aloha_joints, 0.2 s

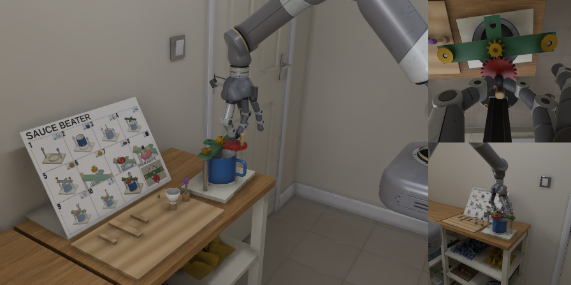R joints -21 36 -28 94 2 65 60, 642 4 198, 0 0 -100, -2 -100 0, 13, tips 0 -21 175, 30 94 176, 0 15 177, -30 94 176. Torso joints 847. Camera -42 1059 669, 54 -75 -38, -80 -60 3
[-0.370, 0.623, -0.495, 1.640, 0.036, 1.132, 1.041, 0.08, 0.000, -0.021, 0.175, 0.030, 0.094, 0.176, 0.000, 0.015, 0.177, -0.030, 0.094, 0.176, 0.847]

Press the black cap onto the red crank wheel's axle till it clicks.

[-0.365, 0.622, -0.492, 1.642, 0.042, 1.130, 1.036, 0.00, 0.000, -0.014, 0.173, 0.030, 0.094, 0.176, 0.000, 0.006, 0.174, -0.030, 0.094, 0.176, 0.847]
